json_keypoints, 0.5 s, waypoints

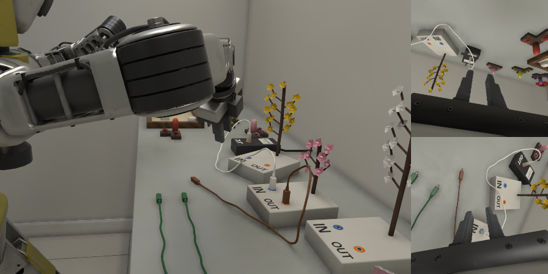R 478 -90 170, 33 46 -83, 69 49 54, 25. L 433 250 229, 71 -3 -71, 4 100 0, 25. Base. Camera 152 -779 385, 36 89 -29, 93 -37 4
{"right": {"points": [438.0, -144.5, 269.6, 462.1, -100.7, 158.3, 492.9, -78.9, 182.6]}, "left": {"points": [348.4, 253.7, 313.4, 434.3, 272.3, 228.6, 432.4, 227.5, 228.7]}, "base": [0.0, 0.0, 0.000]}

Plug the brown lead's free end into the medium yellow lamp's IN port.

{"right": {"points": [468.9, -114.9, 217.9, 448.9, -42.4, 121.8, 491.5, -32.2, 131.1]}, "left": {"points": [348.7, 253.7, 312.9, 434.4, 272.1, 227.9, 432.3, 227.3, 228.0]}, "base": [-0.1, 0.1, 0.000]}
